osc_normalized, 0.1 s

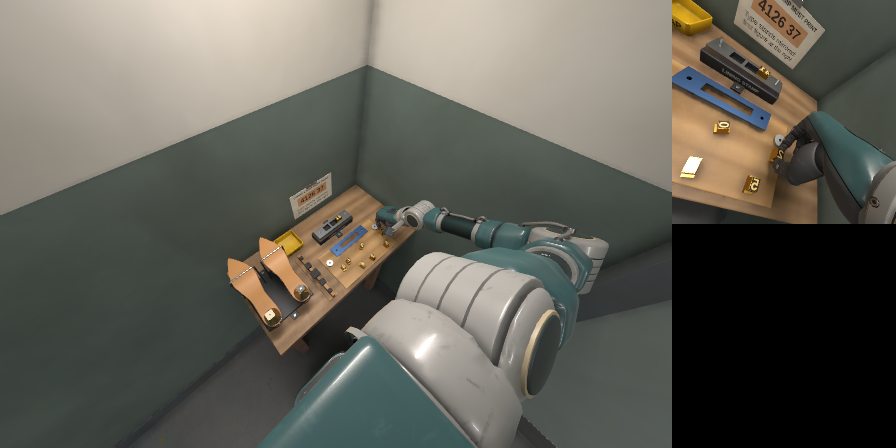R 343 -510 851, 1 0 -100, 99 -12 1, 4, tips 15 33 124, 16 59 125, 7 44 69, -10 40 61, -21 40 55. Base. Head -42 55. Camera 104 -55 1582, 42 -38 -82, -67 -74 0

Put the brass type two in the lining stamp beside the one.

[0.058, 0.047, 0.070, 0.000, 0.000, 0.000, 1.00, 0.000, 0.000, 0.000, 0.000, 0.000, 0.000, 0.000, 0.000, -0.007, 0.000, 0.000, -0.012, -0.003, -0.001, -0.010, 0.000, 0.000, 0.000, 0.000, 0.000]
